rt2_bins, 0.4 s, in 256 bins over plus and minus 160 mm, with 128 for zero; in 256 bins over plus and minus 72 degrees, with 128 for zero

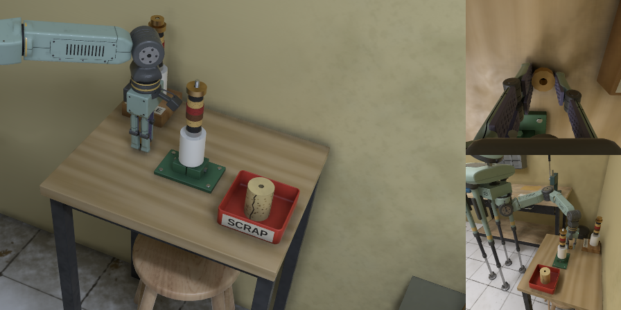R 772 74 21, 0 0 -100, 96 29 0, 30. Camera -56 -686 920, 66 41 -64, 59 -80 10

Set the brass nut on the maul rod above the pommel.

0 128 128 148 128 128 129 254
